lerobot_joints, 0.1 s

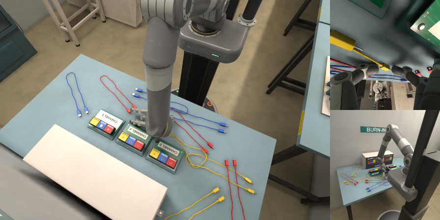R joints 6 58 8 108 -47 57 80, 412 -74 8, -47 -29 -83, 41 -91 9, 30, tips 0 -27 157, 30 125 157, 0 26 160, -30 124 157. Torso joints 901. Base. Camera 778 136 839, -44 -20 -87, -43 90 1
{"j1.pos": 5.8, "j2.pos": 58.2, "j3.pos": 7.5, "j4.pos": 108.2, "j5.pos": -47.1, "j6.pos": 56.8, "j7.pos": 80.4, "grip.pos": 20, "thumb_x.pos": 0.0, "thumb_y.pos": -27.3, "thumb_z.pos": 156.8, "index_x.pos": 30.3, "index_y.pos": 124.9, "index_z.pos": 156.7, "middle_x.pos": 0.0, "middle_y.pos": 26.5, "middle_z.pos": 160.1, "ring_x.pos": -30.3, "ring_y.pos": 124.4, "ring_z.pos": 157.0, "t1.pos": 901.5, "forward.pos": 0.0, "left.pos": 0.0, "turn_left.pos": 0.0}

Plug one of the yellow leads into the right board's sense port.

{"j1.pos": 5.8, "j2.pos": 58.4, "j3.pos": 7.5, "j4.pos": 108.0, "j5.pos": -47.1, "j6.pos": 56.5, "j7.pos": 80.6, "grip.pos": 21, "thumb_x.pos": 0.0, "thumb_y.pos": -28.9, "thumb_z.pos": 158.1, "index_x.pos": 30.3, "index_y.pos": 125.3, "index_z.pos": 156.9, "middle_x.pos": 0.0, "middle_y.pos": 26.0, "middle_z.pos": 160.0, "ring_x.pos": -30.3, "ring_y.pos": 124.3, "ring_z.pos": 157.2, "t1.pos": 901.1, "forward.pos": 0.0, "left.pos": 0.0, "turn_left.pos": 0.0}
